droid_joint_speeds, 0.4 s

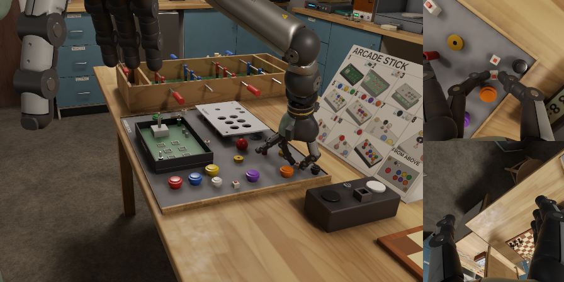R joints -39 139 48 111 -73 32 61, 493 -266 417, 0 0 -100, 0 100 0, 126, tips 0 -75 145, 23 74 147, 0 74 147, -23 74 147. L joints 77 16 -124 35 -60 9 -87, 672 344 39, 6 22 -97, 90 -43 -5, 10, tips 0 16 145, 23 -100 132, 0 -12 147, -23 -100 132. Torso joints 852. Base. Camera 655 -545 507, -20 88 -44, 97 23 2

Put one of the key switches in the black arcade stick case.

[0.00, 0.00, 0.00, -0.01, 0.00, 0.00, 0.00, 0.00, 0.000, 0.000, 0.000, 0.000, 0.000, 0.000, 0.000, 0.000, 0.000, 0.000, 0.000, 0.000, 0.27, 0.43, 0.23, 0.90, -0.26, -0.37, 0.44, 1.00, 0.000, 0.000, 0.001, 0.000, 0.024, 0.020, 0.000, 0.000, 0.001, 0.000, 0.024, 0.020, 0.000, 0.000, 0.000, 0.000]
